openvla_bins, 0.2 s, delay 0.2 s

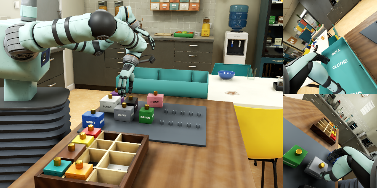R -59 -6 1141, -1 96 28, -48 24 -85, 37, tips 13 15 105, 19 64 105, 5 64 105. L 13 -249 1536, -2 96 29, -99 2 -12, 81, tips 13 10 103, 18 -89 104, 3 -90 105. Base. Camera 438, 1 -96 -28

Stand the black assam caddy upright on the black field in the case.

131 125 146 127 127 128 117 128 128 128 128 128 128 128 128 128 128 128 128 128 128 128 255 128 128 128 128 128 128 128 128 128 128 128 128
